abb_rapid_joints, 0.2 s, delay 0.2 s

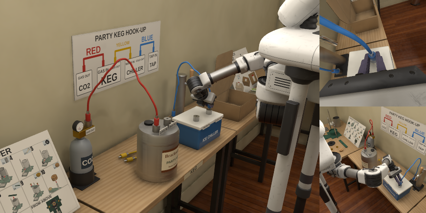R joints 69 111 -109 119 -117 98 -46, 671 -271 180, 9 -76 -64, -99 -11 0, 18. Torso joints 676. Base. Camera -234 1215 828, 59 -72 -36, -76 -65 4
MoveAbsJ [68.9,111.0,-108.6,119.2,-117.0,98.2,-45.9], vmax, fine, tool0;
g_MoveTo 17.6;
Set_torso [675.9];
Set_base [0.0,0.0,0.0];

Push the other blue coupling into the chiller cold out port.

MoveAbsJ [67.9,109.5,-110.7,118.4,-118.3,97.5,-44.9], vmax, fine, tool0;
g_MoveTo 0.4;
Set_base [-0.1,0.0,0.0];
